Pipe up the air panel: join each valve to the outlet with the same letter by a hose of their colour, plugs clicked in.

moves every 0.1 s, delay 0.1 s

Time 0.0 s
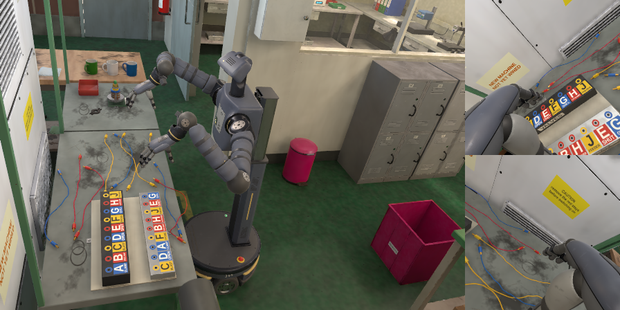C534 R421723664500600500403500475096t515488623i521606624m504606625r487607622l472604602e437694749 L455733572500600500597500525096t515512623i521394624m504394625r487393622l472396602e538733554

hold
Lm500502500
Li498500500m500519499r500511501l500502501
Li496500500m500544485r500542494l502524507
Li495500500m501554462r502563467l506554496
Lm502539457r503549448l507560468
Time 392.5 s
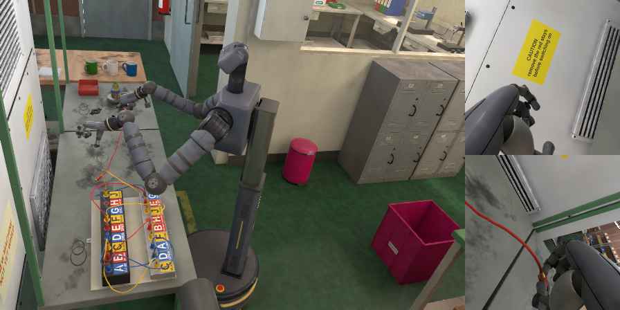C534 R383772740474589537408489463002t517534607i518557608m507545563r490543556l478541551e489761744 L371745609457583465589533467035t515488611i515419612m507456574r490460566l479461559e455757567

R523535498498503495500 L506532522492495495500t501495496i501505496
R529544500497504494500 L508540530490494493500i501505497
R529544501496504494500 L509541531490494493500t501495498i501504499
R527542499496504494500 L509538528490494494500t501496499i500503500
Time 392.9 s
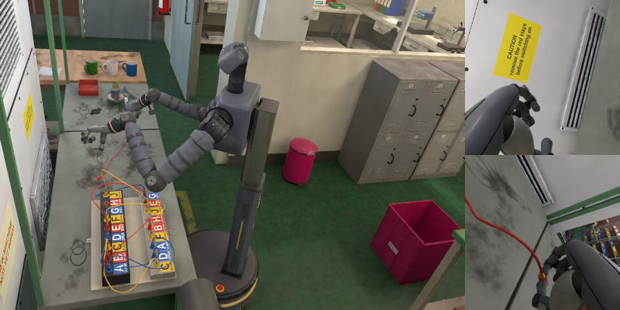C534 R393787740483592535406494468002t517534607i518557608m507545563r490543556l478541551e496766744 L373759619467582453593521471028t516483607i516424608m507456574r490460566l479461559e454761575

R524537498497504494500 L507532522492495495500t501495499i501505499m500500499l500500499
R514521499 L504518512496498497500t500498500i500501500m499500500l501500500
R505506499 L501506504t500497500i501504499m500500499
Lt500501500i500499500m500500501l500500501
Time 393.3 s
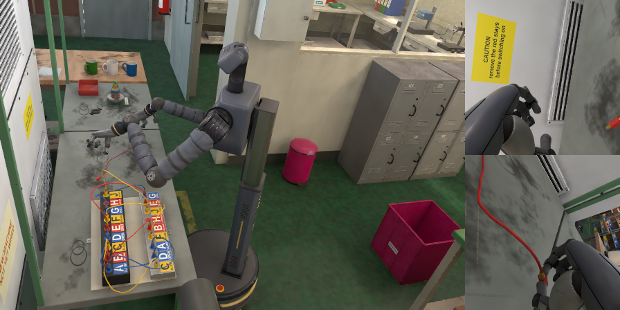C534 R401799740490594533404500472002t517534607i518557608m507545563r490543556l478541551e505771743 L375770626475579444596513474021t516478606i517428607m506456574r490460566l479461559e453764586

hold
hold
hold
R500500500 Lm500500499
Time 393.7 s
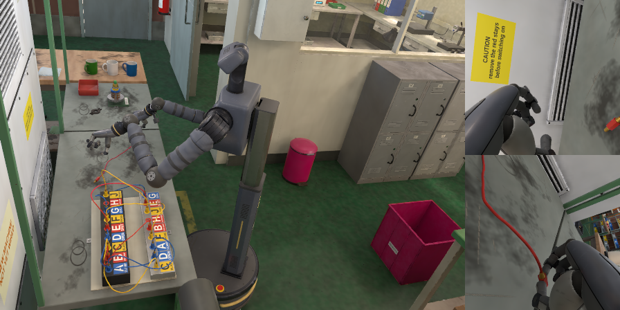C534 R401799739490594533404500472002t517534607i518557608m507545563r490543556l478541551e505771743 L375770626475579444596513474023t516479606i517427607m506456575r490460566l479461560e453764586

R500500500 L500503499499500499500
L500519499495499497500
L500536500490499495500
L500548501487500493500
L500551501486501493500
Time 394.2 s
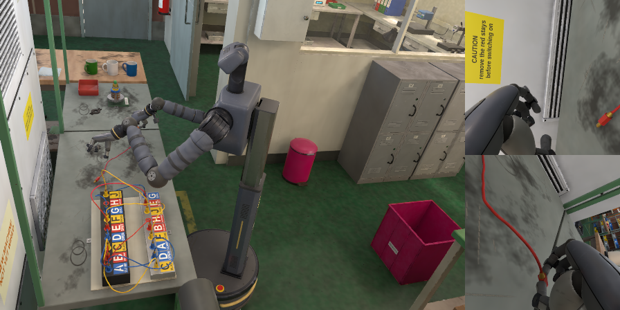C534 R401799739490594533404500472002t517534607i518557608m507545563r490543556l478541551e505771743 L375778626479576438596506474023t516480606i517427607m506456574r490460566l479461560e454765587

L501547501487501494500e501502510
L501539500490501495500
L500521500494501497500
L500506500
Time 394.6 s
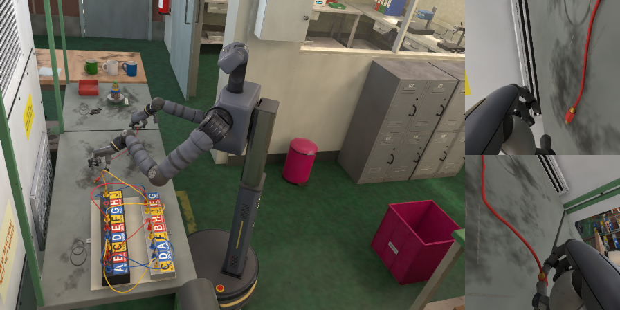C534 R401799739490594533404500472002t517534607i518557608m507545563r490543556l478541551e505771743 L376799626486564425596490474023t516480606i517427607m506456574r490460566l479461560e455766592

hold
hold
L500511499t500496500i500504500
L499522498501501500500t500495500i500505500
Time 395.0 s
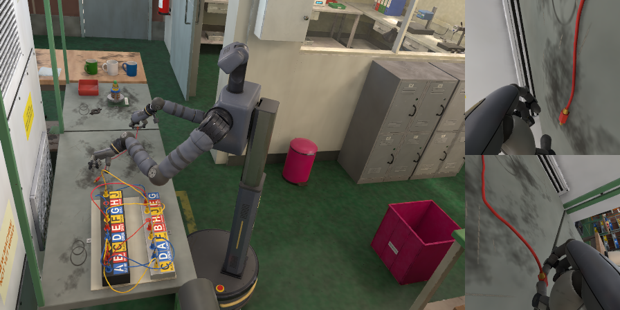C534 R401799739490594533404500472002t517534607i518557608m507545563r490543556l478541551e505771743 L376800625486564424596490473023t516479606i517427607m506456574r490460566l479461560e455766593

L500523498i500505500
Rt502511494i502489492 L500517499500501500500t501497500i501505500
L500513500500501500500i501505500
L500509500t501498500i501505500
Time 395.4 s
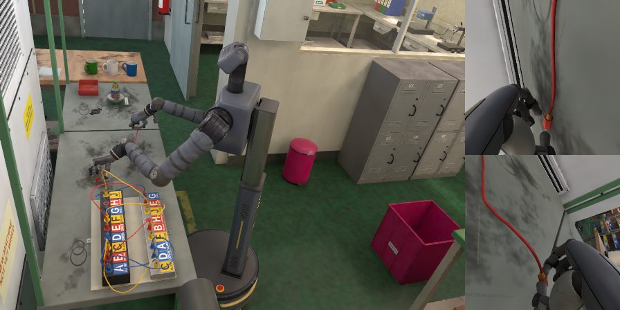C534 R401799739490594533404500472002t517534607i518557608m507545563r490543556l478541551e505771743 L375808625485564425596489472015t517474606i517433607m506456574r490460566l479461560e457768593

L500505500t500497500i500505500
L501504500t500497500i500504501
Lt500496500i501505500
L502504499500500500500t500496500i501505500
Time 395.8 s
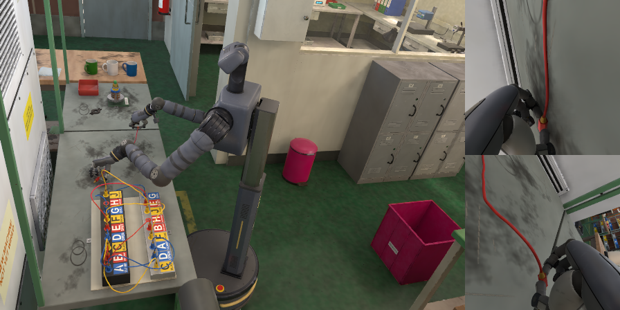C534 R401799739490594533404500472002t518534607i518557608m507545563r490543556l478541551e505771743 L375810625484564425595490472009t517471606i518437608m506457574r490460566l479461560e457768593

L503504498502500505500i501505500
L505504498504500511500t500497500i501505500
L506503497505500514500t500501500i500501500
L506502497505500513500t501493496i502509495m500500499r500499499l500500498
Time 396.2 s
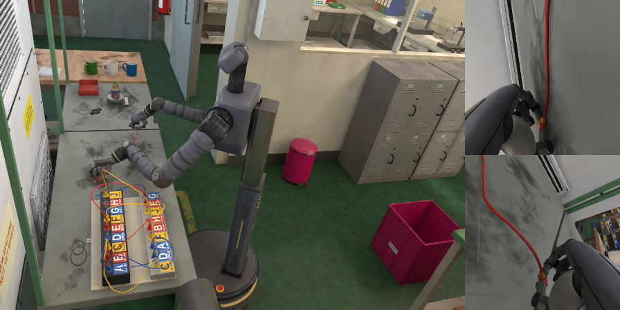C534 R401799740490594533404500472002t518534607i519557608m507545563r490543556l478541551e505771743 L375810625478565427596500472004t517467607i518441608m506457574r490460566l479461560e459769591

L504499498503500508500t503484491i504517489m500500497r500500497
L501496499t504478486i504521484m500500497l501500497
L500496499500500501500m500500497r500500497
Lt502480488i504519488m500500497r500500497l501499497
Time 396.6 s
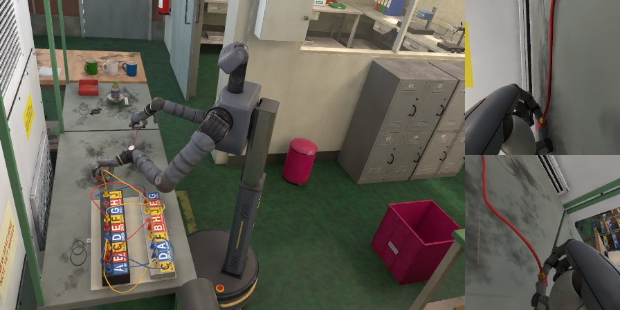C534 R401799739490594533404500472002t518534607i519557608m507545563r490543556l478541551e505771743 L377810625470564430595513472002t518466606i518442607m506456571r490460563l479461558e463771588

Lt501484491i503516491m500500497r500500497
Lt501489494i502512494m500500497r500500497l500500498
R500497499499500500500 L500498500m500500497r500500497l500500498
R497483491495500501500 L500486500502501500500m500500497l500500498
